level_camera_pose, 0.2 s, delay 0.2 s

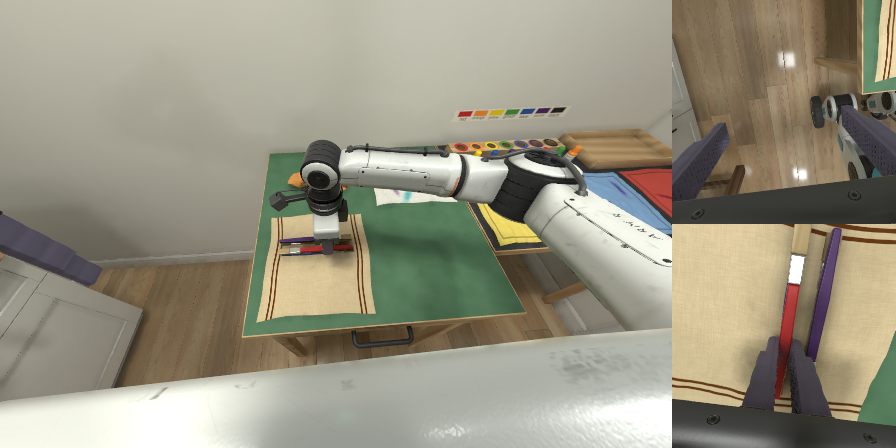R -22 494 284, 0 100 0, -8 0 100, 13. L -387 269 109, 0 100 0, 100 0 10, 128. Base. Head -6 54. Camera 1323, 0 81 58, 100 0 0
R495624321500600500492500600013 L403567277500600500600500510128 B500500500 E500500

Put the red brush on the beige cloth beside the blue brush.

R495624321500600500492500600028 E499500
